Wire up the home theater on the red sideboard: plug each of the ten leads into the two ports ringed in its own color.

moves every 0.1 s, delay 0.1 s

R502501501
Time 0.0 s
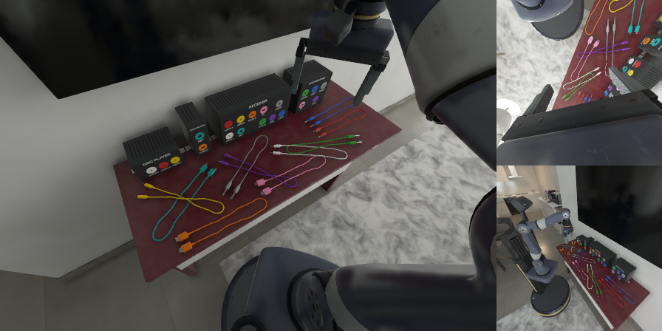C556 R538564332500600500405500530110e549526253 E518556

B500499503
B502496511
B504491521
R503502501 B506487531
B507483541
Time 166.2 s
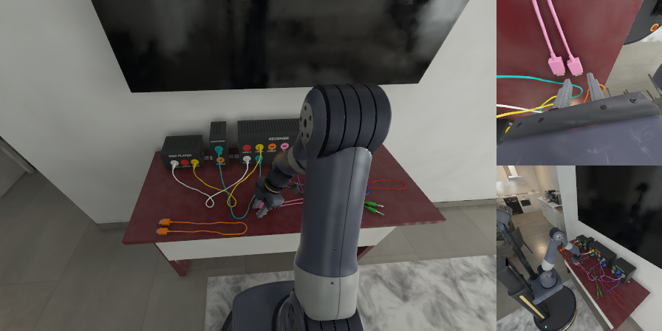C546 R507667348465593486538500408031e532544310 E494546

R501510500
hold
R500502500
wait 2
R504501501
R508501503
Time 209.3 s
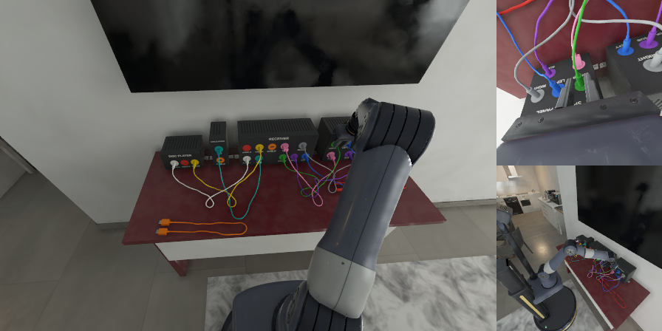C546 R596638411498593537400500496022e563555318 E494546

R525486475496516500500
R538500477495522500500
R543509480495525501500
R542510481494527501500
R539509482494527502500
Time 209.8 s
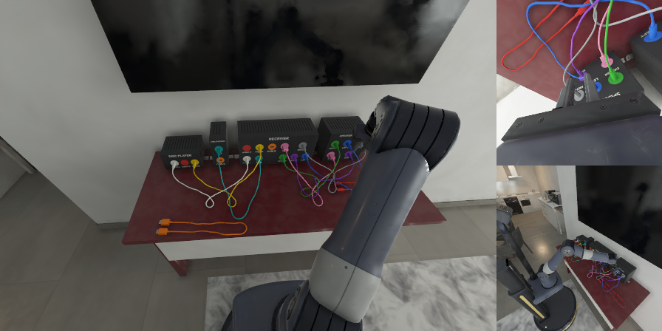C546 R615637400510596527407500536022e568555315 E494546

R536510482495526503500
R536510482496527503500
R534509483496527503500
R534509483496526503500
R534508483496526504500
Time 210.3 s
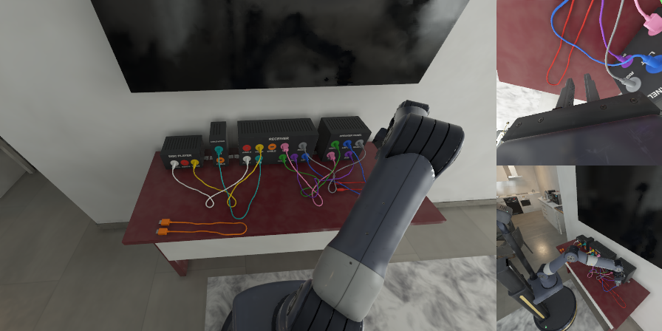C546 R635641391514598512436500577022e578564318 E494546

R535509483497526504500
R537510483498526505500
R539510482498526505500
R541511480498525505500
R533516484499520504500
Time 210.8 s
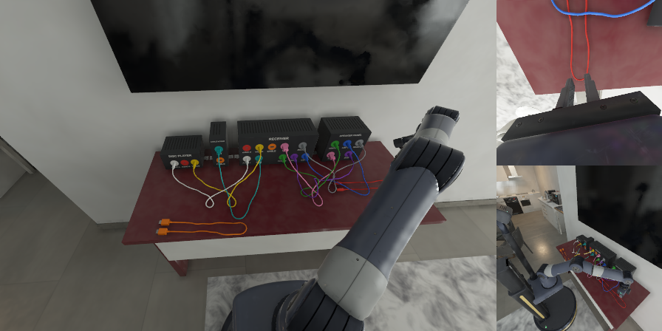C546 R656646381508600501480500598022e593582320 E494546

R522522490500513502500
R510520495500506500500
R503515498500502500500
R500508499
R500504499
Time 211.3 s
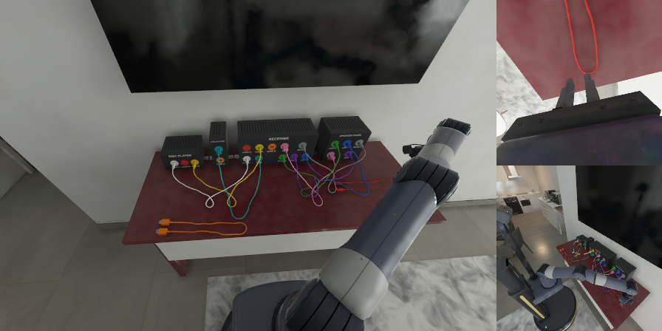C546 R662655379505600500493500600022e598592321 E494546

hold
hold
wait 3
R498500499
hold
hold
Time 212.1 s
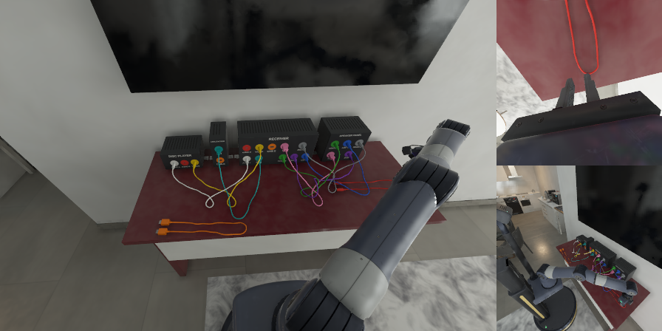C546 R662655379506600500493500600022e598591321 E494546

hold
R495508499500498500491
R491517499500496500500
R491523499501496499500
R494526499501497499500
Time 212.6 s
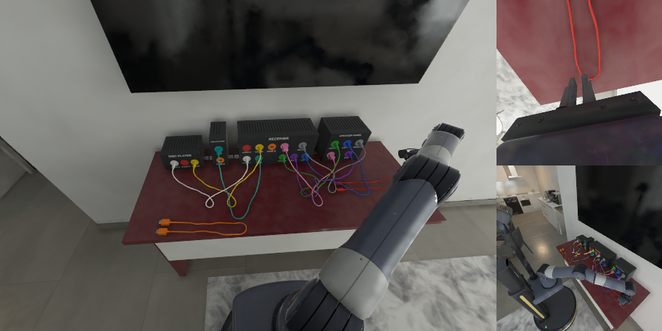C546 R659662378506600501489500599013e596588320 E494546

R497523499
R499519500
R500513500
R499508499
R499504499
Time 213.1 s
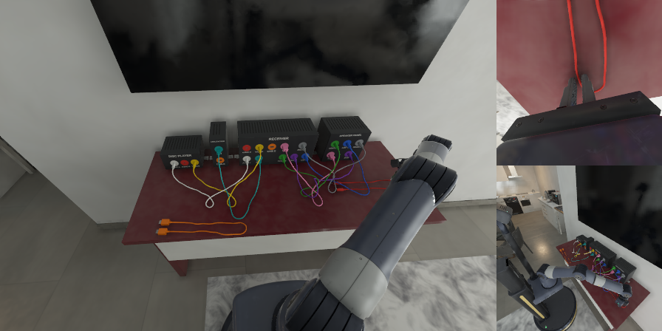C546 R659670379506600501487500599013e597591321 E494546

hold
hold
R499503499500500501488
hold
R499503500500500500500
hold
